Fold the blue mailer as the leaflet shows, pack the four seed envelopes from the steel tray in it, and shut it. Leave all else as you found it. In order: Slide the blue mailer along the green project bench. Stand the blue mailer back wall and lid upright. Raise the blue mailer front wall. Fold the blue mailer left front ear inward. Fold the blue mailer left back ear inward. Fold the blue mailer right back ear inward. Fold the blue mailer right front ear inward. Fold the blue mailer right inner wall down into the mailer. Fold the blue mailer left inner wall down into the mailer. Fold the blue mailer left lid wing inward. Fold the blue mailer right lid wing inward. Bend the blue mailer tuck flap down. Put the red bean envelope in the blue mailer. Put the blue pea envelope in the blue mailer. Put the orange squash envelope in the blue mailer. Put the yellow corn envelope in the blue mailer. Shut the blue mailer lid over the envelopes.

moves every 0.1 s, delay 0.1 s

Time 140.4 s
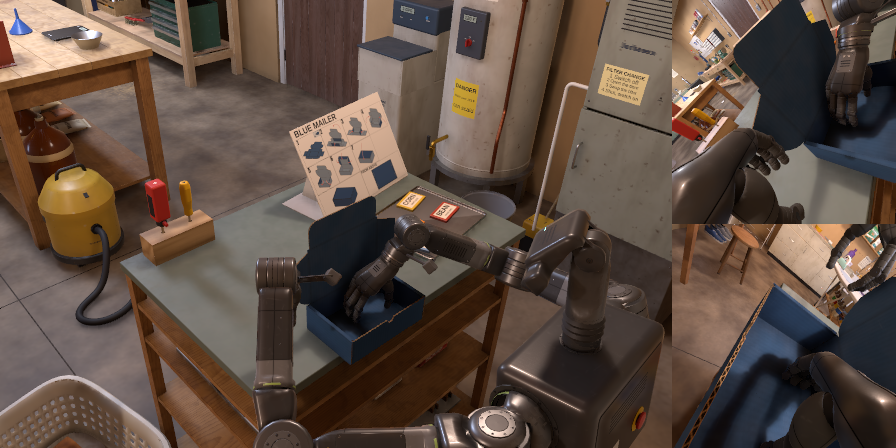C534 R524752528497600504414499448079t514500624i521595625m505594625r487597622l472597606e616734547 L477721493503600508511508401050t515486624i521421625m504420625r487420622l472418609e483711397

L484499508502480497500e500496501
L485500508501480497500e500496502
L491502511500483498500e500496508
L498504516499487498500
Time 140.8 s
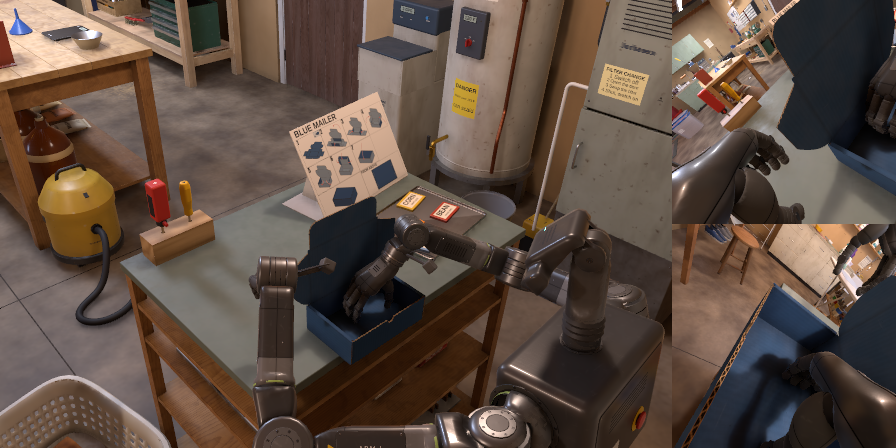C534 R524752528497600504415499448079t514501624i521595626m504594625r487597622l472597606e616734547 L471720496505599512537509408050t515486624i521421625m504420625r487420622l472418609e482709398

Rm500502501 L509510523497492498500
L517512527495497497500
L515510520
hold
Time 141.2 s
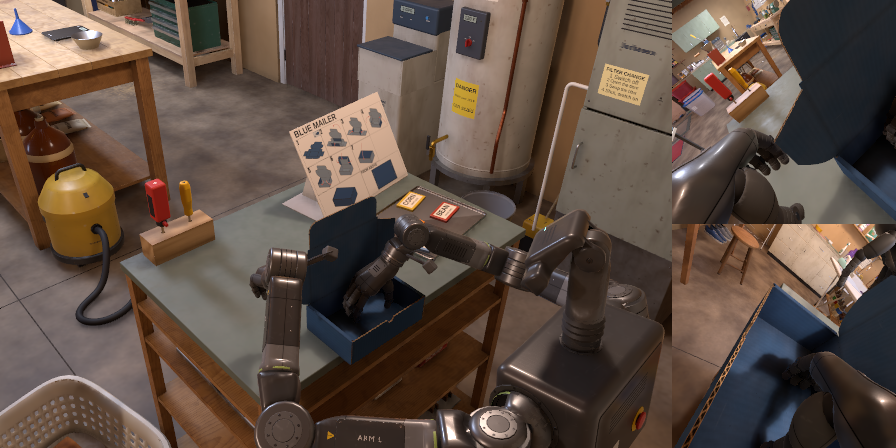C534 R525752528497600503415499448079t514501624i521595626m504595625r487597622l472597606e616734547 L475725505508599507545503411050t515486624i521421625m504420625r487420622l472418609e483709408

L501500501
hold
hold
hold
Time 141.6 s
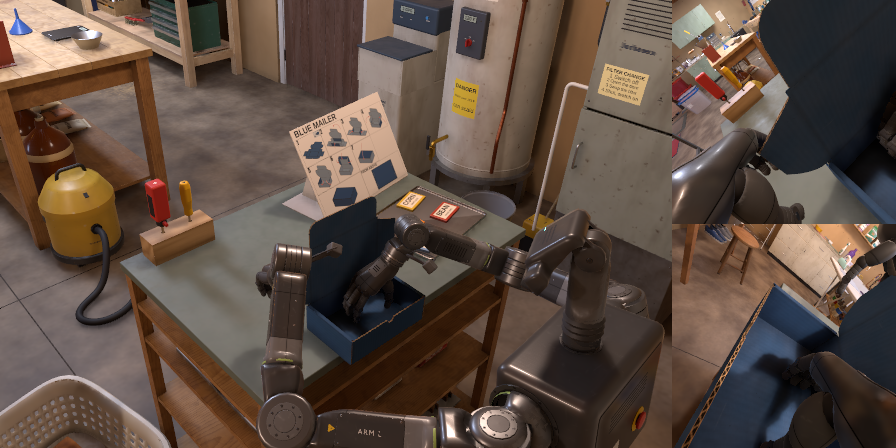C534 R525752528497600504415499448079t514501624i521595626m504594625r487597622l472597606e616734547 L476725505508599508545503411050t515486624i521421625m504420625r487420622l472418609e483709408

L500500500
L501501499
hold
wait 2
L507500498
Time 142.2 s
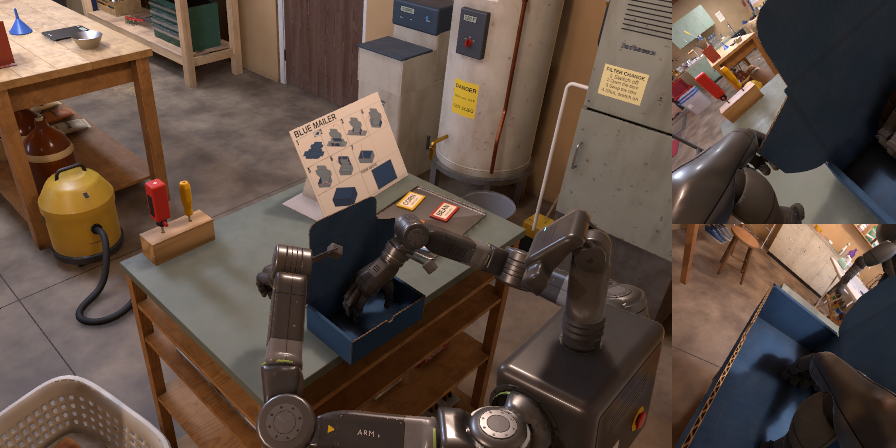C534 R525752528497600504415499448079t514501624i521595626m504594625r487597622l472597606e616734547 L476725505508599508545503411050t515486624i521421625m504420625r487420622l472418609e483709408

L514501495500499500500
L517501492
L515501490
L513500490
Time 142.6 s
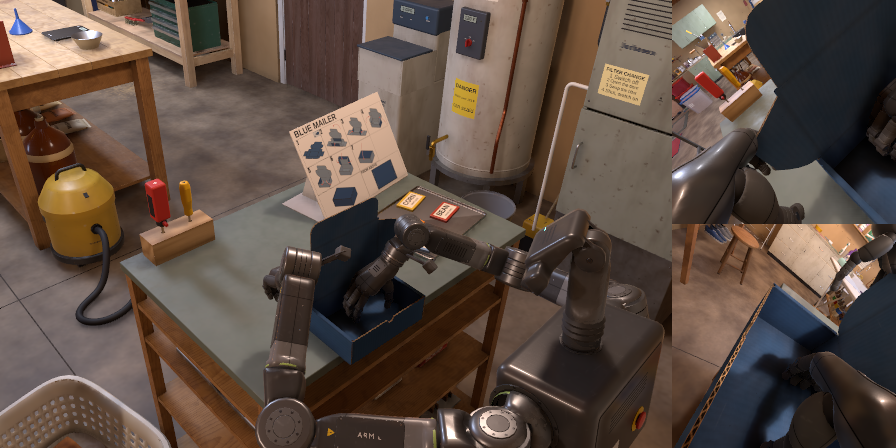C534 R524752528497600504415499448079t514501624i521595626m504594625r487597622l472597606e616734547 L481725502507599508546504411050t515486624i521421625m504420625r487420622l472418609e483710405

L513501490
L514501491
L514503491501500500500
L515503491
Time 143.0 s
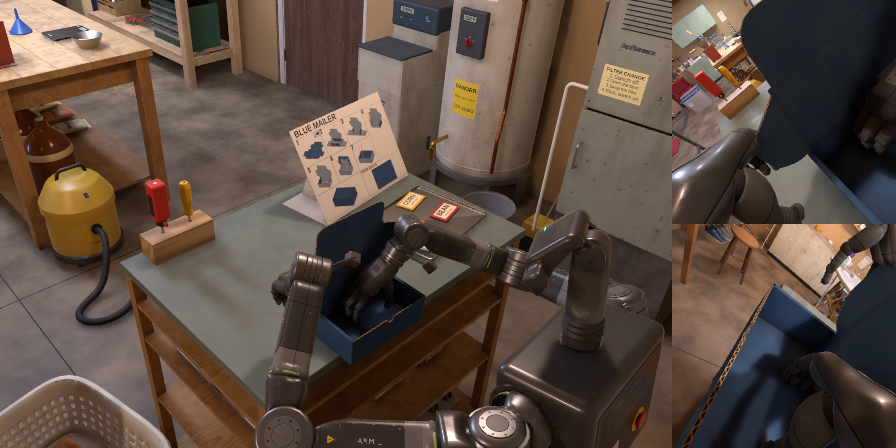C534 R524752528497600504415499448079t514500624i521595626m504594625r487597622l472597606e616734547 L486726498508599509547504412051t515486624i521419625m504420625r487420622l472418609e483711402

L515504492501500499500
L511502495i501504500e499499493
Li501505500
L501500500500501500500i501506500
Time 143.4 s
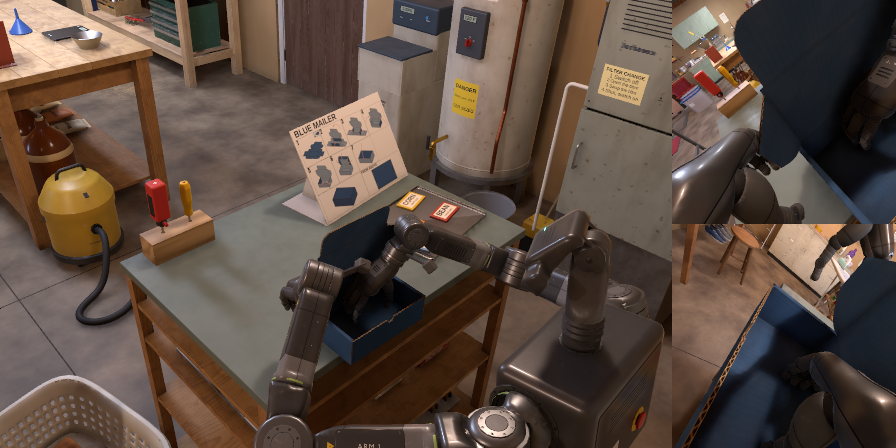C534 R524752528497600504415499448079t514500624i521595626m504594625r487597622l472597606e616734547 L490727496508599510547505412052t515486624i521417625m504420625r487420622l472418609e482711399

hold
Li500507500
L506499500503500500500
L514500500509500500500i500507500
